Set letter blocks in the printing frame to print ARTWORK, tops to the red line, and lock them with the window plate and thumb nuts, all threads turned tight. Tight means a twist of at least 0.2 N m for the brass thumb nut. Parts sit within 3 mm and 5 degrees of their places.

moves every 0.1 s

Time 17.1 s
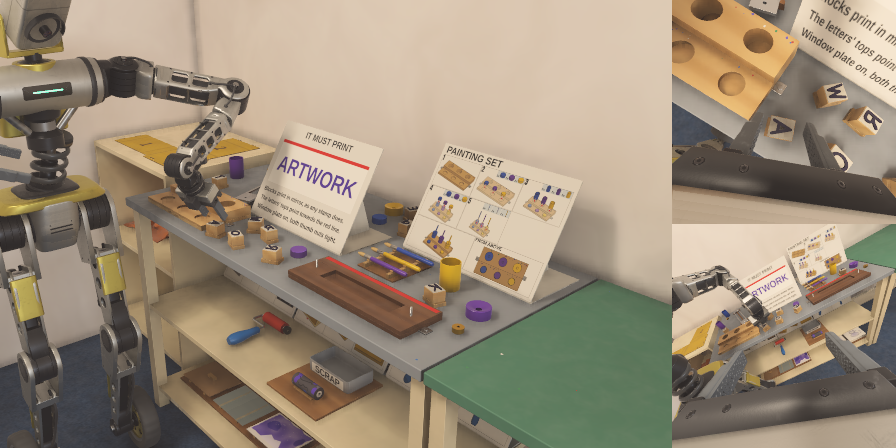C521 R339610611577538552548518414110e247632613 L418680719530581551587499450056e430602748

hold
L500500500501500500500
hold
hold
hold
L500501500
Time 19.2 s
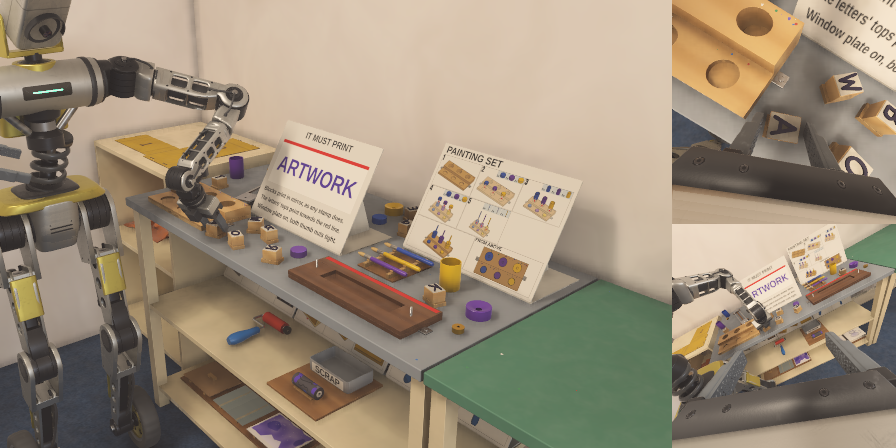C521 R339610611577538552548518414110e247632613 L418688719530581550586500450056e430606746

hold
L500500500500500500460
L500500500500500500460
L500500500500500500461
hold
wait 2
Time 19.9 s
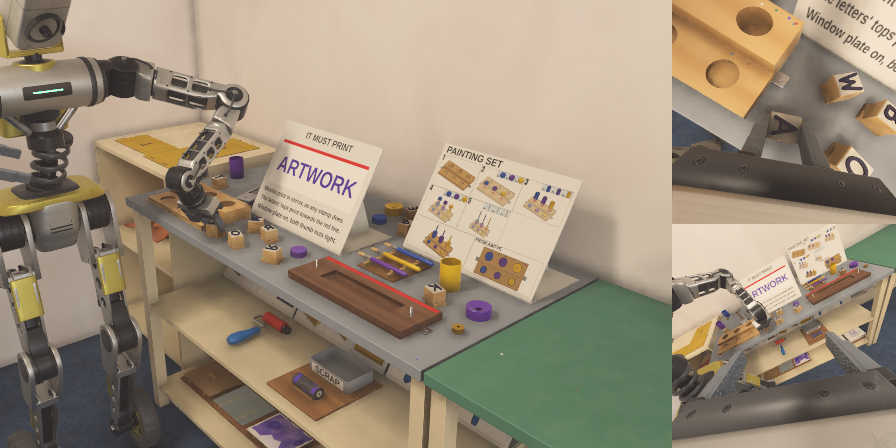C521 R339610611577538552548518414110e247632613 L418689719530581550586500450039e430606746

L500490500
L500480500
L500468502500498500500
L502462508500496500500
L504467520501489500500
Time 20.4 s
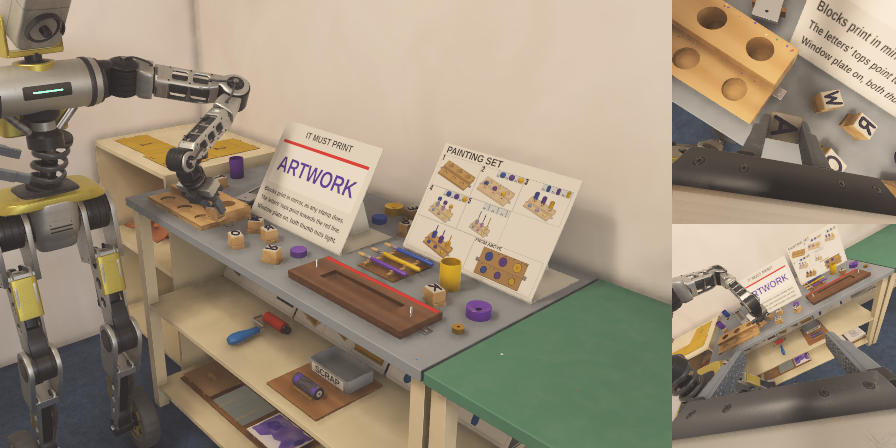C521 R339610611577538552549518414110e247632613 L418674721528581551588499453039e430601752

L506477533501482500500
L505488544501476500500
L502494550500473500500
L497496552500472500500
L494496549501473500500
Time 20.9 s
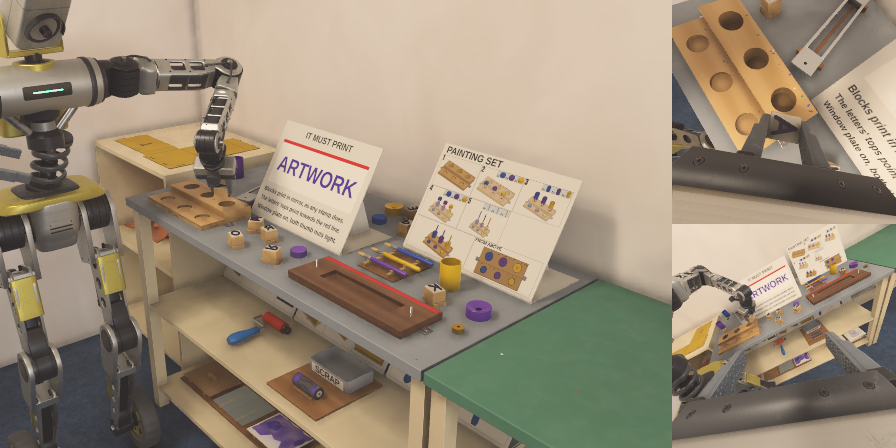C521 R339610611577538552549518414110e247632613 L420669743504581558600500493039e422592775

L493497538501479500500
L494499525500486500500
L496499512500493500500
hold
hold
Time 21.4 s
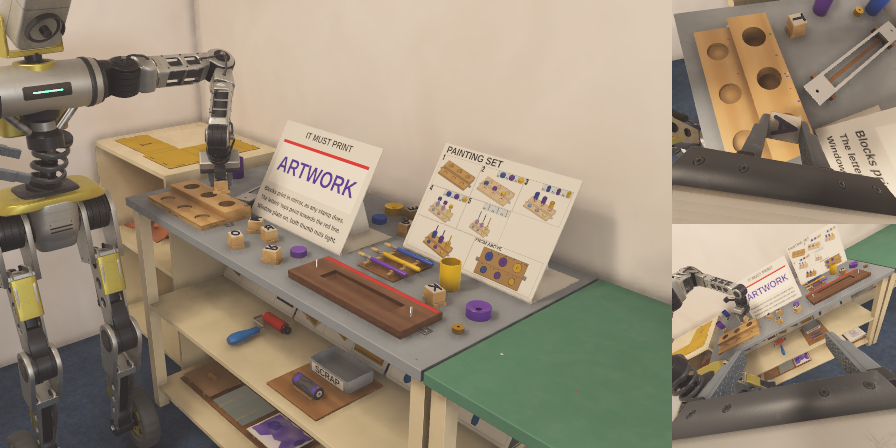C521 R339610611577538552549518414110e247632613 L417668755491581558599500516039e415588785

hold
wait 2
B503500500
B508500500
B514500500
B520500500
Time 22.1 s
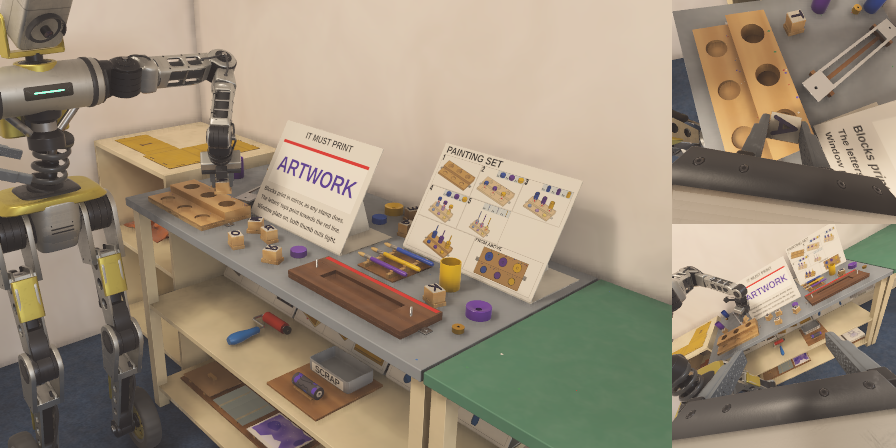C521 R341610608577538551548518414110e249632610 L419668753491581558599500516039e417588783

B525500500
B531500500
B536500500
B541500500
B545500500
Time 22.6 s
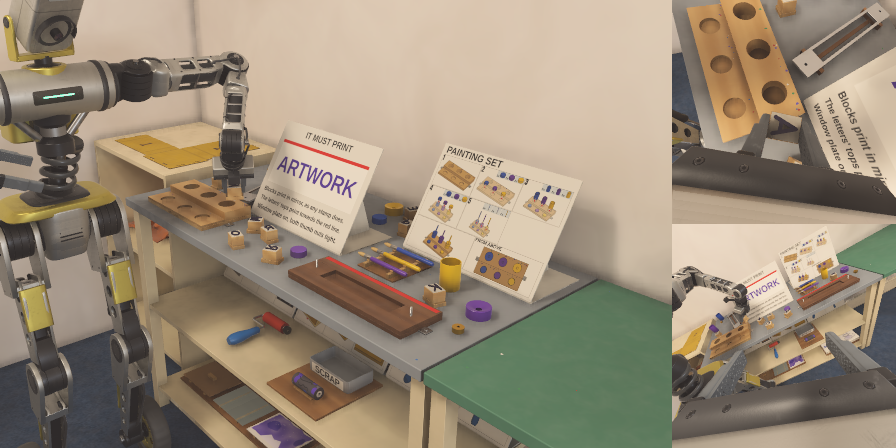C521 R352610595577538551548518414110e260632597 L430668739491581558599500516039e428588770

B550500500
B554500500
B558500500
B561500500
B564500500
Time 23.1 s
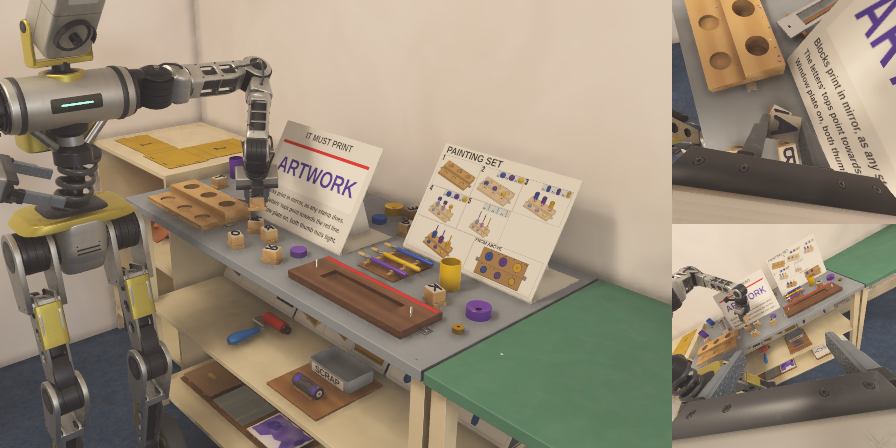C521 R371610573577538551548518414110e279632574 L449668717491581558599500516039e447588747

B567500500
B570500500
B572500500
B573500499
B574500499
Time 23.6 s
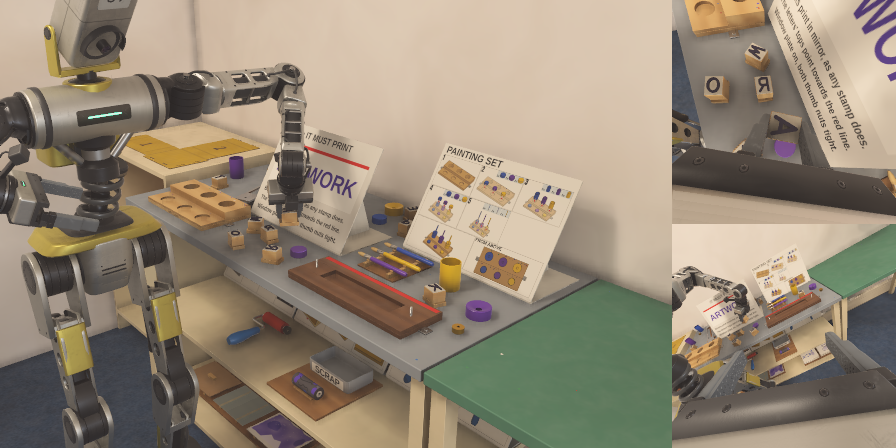C521 R395610544577538551548518414110e303632545 L473668688491581558599500516039e472588718

B575500500
B575500500
B575500500
B575500500
B573500500
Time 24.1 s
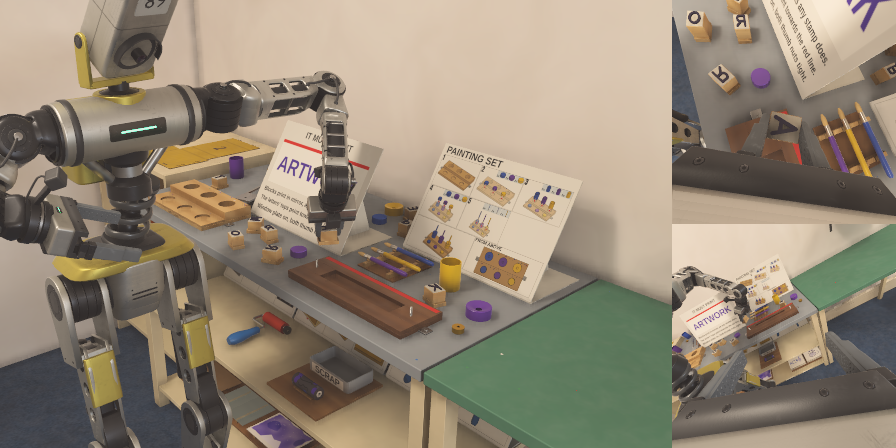C521 R418610516577538551548518414110e329632515 L496668660491581558599500516039e497588687

B572500500
B570500500
B567500500
B564500500
B561500500
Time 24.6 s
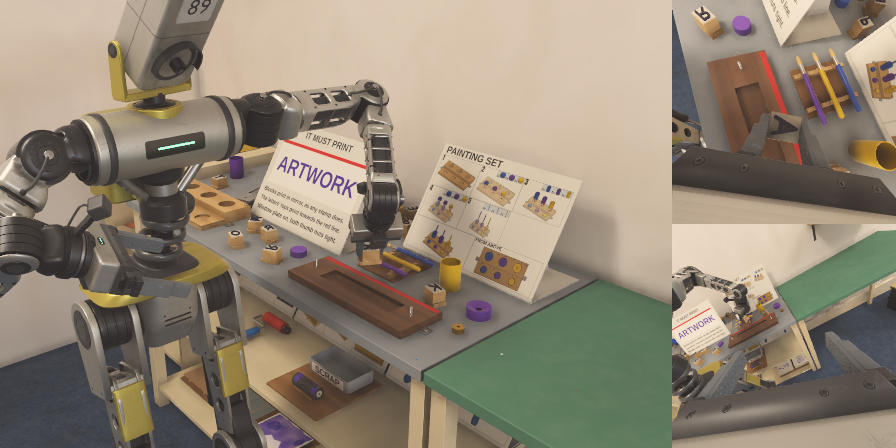C521 R445610484577538551548518414110e353632486 L523668628491581558599500516039e521588658

B558500500
B554500500
B550500500
B546500500
B541500500
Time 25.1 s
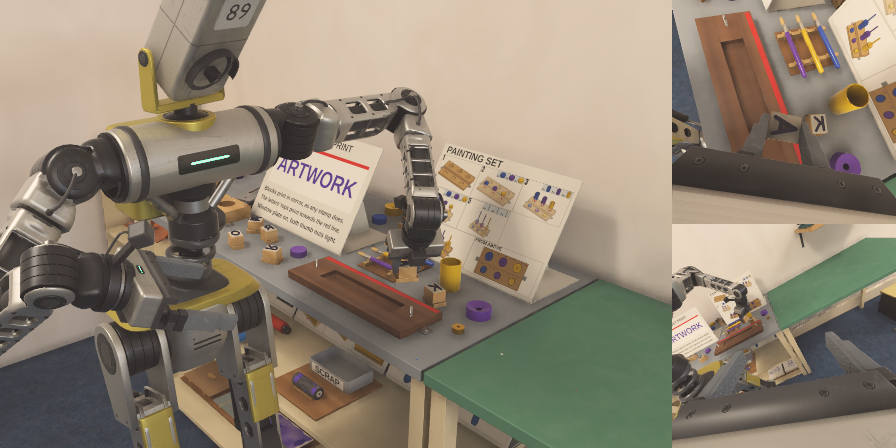C521 R463610462577538551548518414110e371632464 L541668607491581558599500516039e539588637

B536500500
B530500500
B525500500
B519500500
B514500500
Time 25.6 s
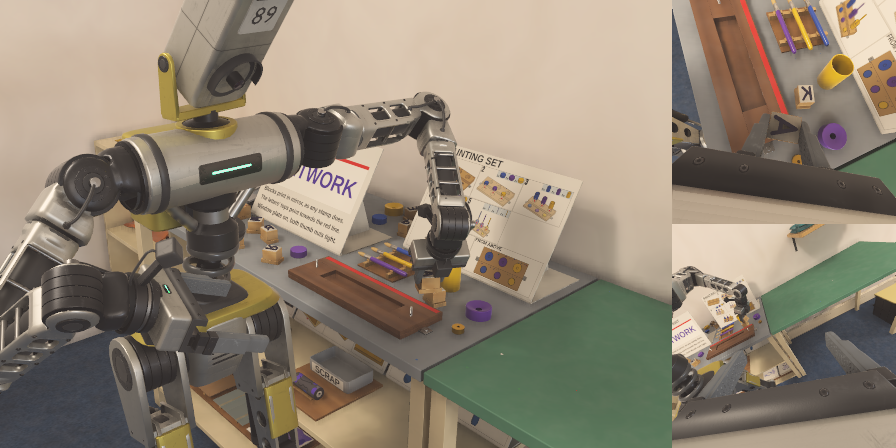C521 R473610450577538551548518414110e381632452 L551668595491581558599500516039e549588625

B508500500
hold
hold
L493502507500495500500
L485506514500489500500
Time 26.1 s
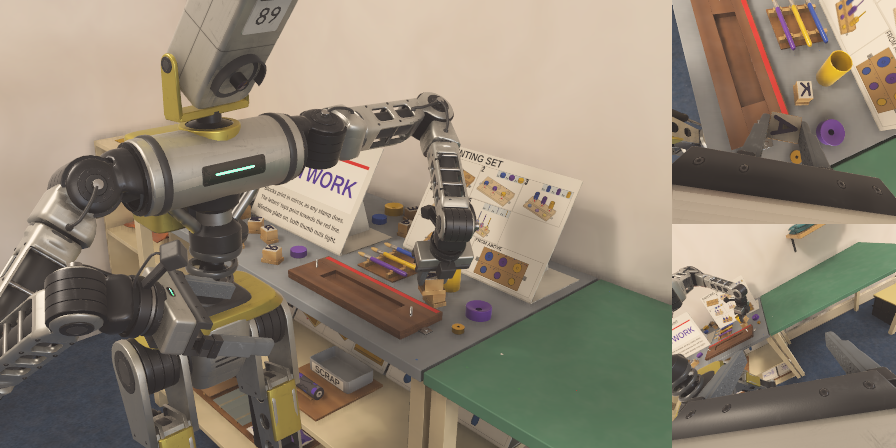C521 R474610449577538551548518414110e382632451 L551669594489581558598500518039e550588624

L475508522500481500500
L467507525500475500500
L463501521500473500500
L466498513500475500500
L475509507500482501500
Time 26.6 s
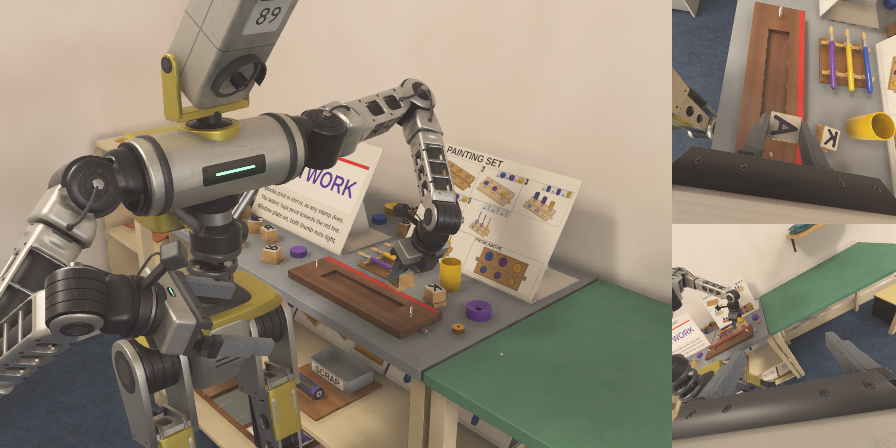C521 R474610449577538551548518414110e382632451 L535671605467581549582499557039e540582633

L486522503500490501500
L494526501500496500500
L499523499
L500514499
hold
